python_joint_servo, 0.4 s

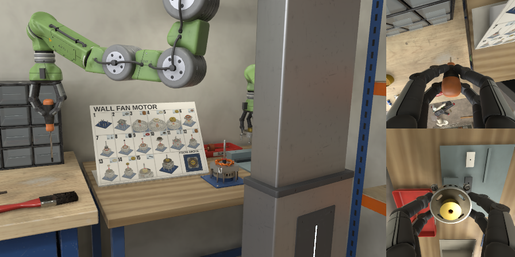R joints 24 -1 40 71 56 -143 -141, 475 -373 122, 0 0 -100, -99 13 0, 64, tips 20 -40 146, 18 40 146, -18 41 146, -18 -41 146. L joints 35 8 73 34 113 156 147, 484 473 269, 0 0 -100, -38 -93 0, 7, tips 19 13 146, 18 -11 146, -18 -10 146, -18 12 146. Torso joints 842. Base. Camera -663 665 423, 83 -53 -19, -54 -84 1
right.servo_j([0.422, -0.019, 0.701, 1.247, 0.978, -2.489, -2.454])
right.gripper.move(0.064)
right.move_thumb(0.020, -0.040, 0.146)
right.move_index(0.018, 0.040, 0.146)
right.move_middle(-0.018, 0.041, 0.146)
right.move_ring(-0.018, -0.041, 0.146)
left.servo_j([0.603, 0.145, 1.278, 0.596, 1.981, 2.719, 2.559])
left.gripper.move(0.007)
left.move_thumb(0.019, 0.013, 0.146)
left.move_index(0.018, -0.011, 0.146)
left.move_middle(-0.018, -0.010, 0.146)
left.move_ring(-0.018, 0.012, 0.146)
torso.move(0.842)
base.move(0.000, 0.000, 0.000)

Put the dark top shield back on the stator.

right.servo_j([0.371, -0.273, 1.217, 1.112, 1.277, -2.838, -2.104])
right.gripper.move(0.049)
right.move_thumb(0.019, -0.011, 0.139)
right.move_index(0.018, -0.002, 0.133)
right.move_middle(-0.018, -0.001, 0.133)
right.move_ring(-0.018, 0.002, 0.133)
left.servo_j([0.605, 0.143, 1.281, 0.596, 1.981, 2.720, 2.557])
left.gripper.move(0.000)
left.move_thumb(0.017, 0.004, 0.143)
left.move_index(0.020, 0.006, 0.138)
left.move_middle(-0.016, 0.007, 0.138)
left.move_ring(-0.016, -0.009, 0.136)
